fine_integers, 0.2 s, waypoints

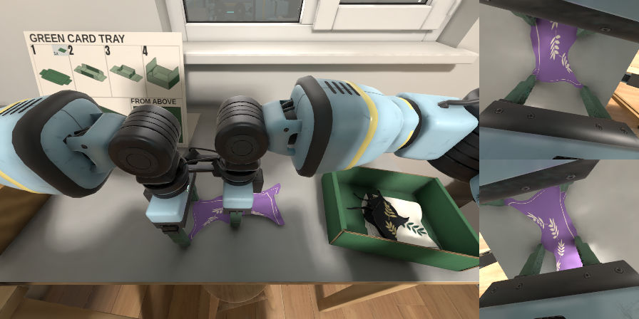R 443 9 793, 1 6 -100, 100 2 1, 59. L 419 105 793, 0 -5 -100, -100 0 -1, 88. Base. Head 0 46. Camera 239 0 1149, 70 0 -71, 0 -100 0
44300,937,79316,-21746,-22214,-784,5876,41882,10549,79273,21965,-22050,558,8846,0,0,0,-10,7986

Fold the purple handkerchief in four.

44210,697,77817,-21730,-22262,-600,5961,42248,10836,77923,22000,-22037,343,8885,0,-11,0,-10,7978
